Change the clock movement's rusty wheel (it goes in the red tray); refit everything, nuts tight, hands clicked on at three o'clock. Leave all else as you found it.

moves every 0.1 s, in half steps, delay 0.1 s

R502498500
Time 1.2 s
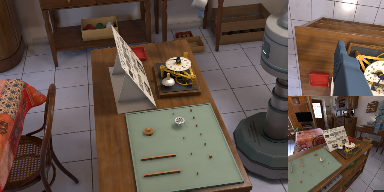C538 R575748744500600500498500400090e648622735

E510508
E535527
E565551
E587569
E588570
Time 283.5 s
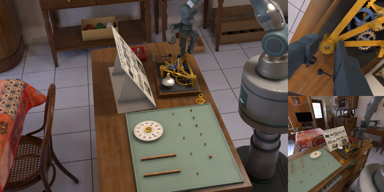C538 R549786709492599494423490437031e605648680

R514498489500386500500
R515498490499386498500
R517498494499386498500
R518496499500386500500
R518496501500388500500
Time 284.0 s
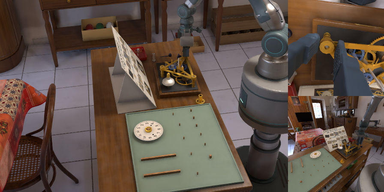C538 R553786707502599490516490402031e603649680

R517498505500388500500
R516498508500386500500
R514498511500386500500
R510498513500388500500
R506498513500388500500
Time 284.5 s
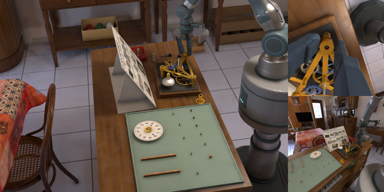C538 R556786710509599495589490455031e602649680

R503496514500388500500
R500498514502392500500
R496502510502406500500
R493504504502428500469
R497502501500462500500
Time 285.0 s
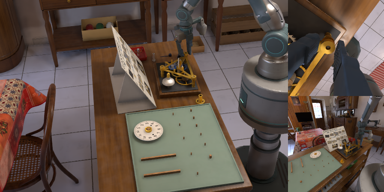C538 R556787713509599505586489550028e601649679

hold
hold
R502498497501510503500
R502498494501538503500
R502498489500568500500
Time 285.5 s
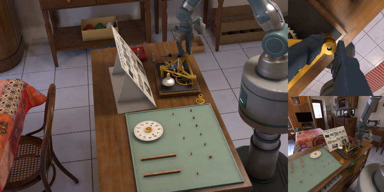C538 R555787713509599505586490550024e602649679

R502498487500592500500
R500498487500606500500
R498498488500612500500
R495498488500614500500
R495498489500614500500
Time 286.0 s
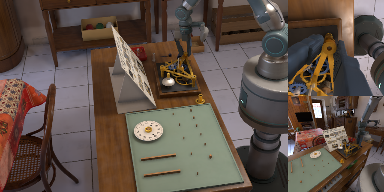C538 R555787710509599495588490454024e601650680

R493498490500614500500
R492498494500614500500
R491498495500614500500
R490498497500614500500
R492498500500614500500
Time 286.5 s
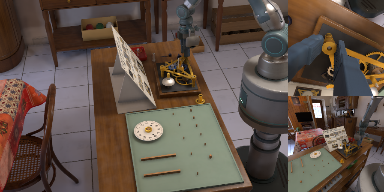C538 R552787708501599490505490401024e603649681

R492498502500614500500
R493498505500614500500
R496498506500614500500
R497498507500614500500
R500498508500614500500
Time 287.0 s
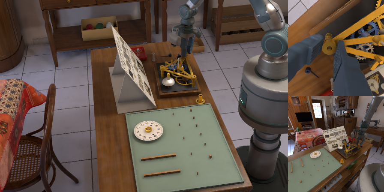C538 R550787710491599494417490446024e604648681

R502498508500614500500
R505498508500614500500
R507498507500614500500
R508498508500614500500
R512498505500614500500
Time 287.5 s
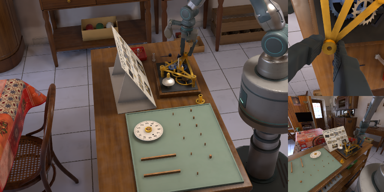C538 R549787713490599503407489535024e605647679

R513498504500614500500
R514498502500608500500
R511498499501594498500
R511498497501572498500
R506498496500538500500
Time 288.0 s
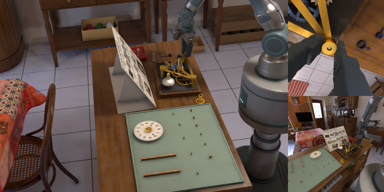C538 R552787715498599510479489597024e603648678

R503498495500512500500
hold
hold
R503498494500500500510
R503498494500500500506
hold
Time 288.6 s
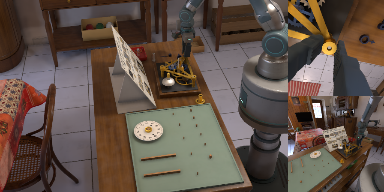C538 R552787715498599510485489598032e603648678

hold
R501498494500490500500
R496494497498462500500
R492490499498434500500
R488492497500408500500
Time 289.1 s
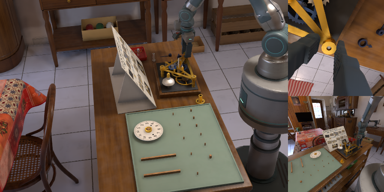C538 R551786715496600509461490591030e604647678

R488496493502392501500
R490498486500388500500
R493496484499386501500
R496496483498386501500
R500498483500386500500
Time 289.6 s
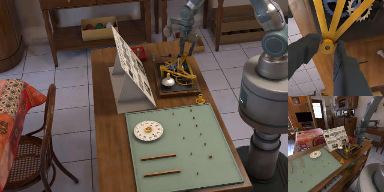C538 R548786713490599502404490525030e604647679

R503498481500386500500
R507498482500386502500
R511498484498386501500
R514498487498388499500
R515498489500388500500
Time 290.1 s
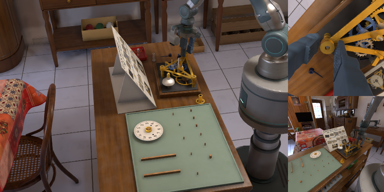C538 R550786708494599492438490422030e604648680

R515496490500386500500
R517496494500386500500
R518498497500386500500
R518498501500388500500
R517496505500388500500
